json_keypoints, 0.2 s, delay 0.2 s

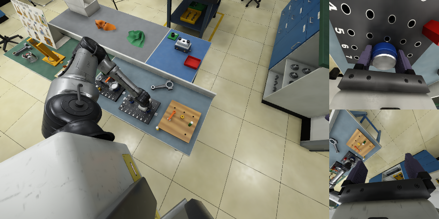R 555 -145 565, 0 0 -100, 0 -100 0, 94. L 243 381 17, 0 0 -100, 87 50 0, 57. Base. Head 57 69. Camera 190 47 794, 19 30 -93, 84 -54 0
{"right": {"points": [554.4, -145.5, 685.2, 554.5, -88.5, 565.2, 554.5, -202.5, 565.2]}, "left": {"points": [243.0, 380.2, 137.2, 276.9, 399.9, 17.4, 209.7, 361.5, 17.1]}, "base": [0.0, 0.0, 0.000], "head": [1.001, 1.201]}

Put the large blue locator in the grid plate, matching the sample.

{"right": {"points": [554.5, -145.5, 685.2, 554.6, -88.6, 565.2, 554.6, -202.6, 565.3]}, "left": {"points": [242.6, 380.4, 132.1, 282.3, 403.1, 12.3, 203.8, 358.2, 11.9]}, "base": [0.0, -0.1, 0.000], "head": [0.999, 1.201]}
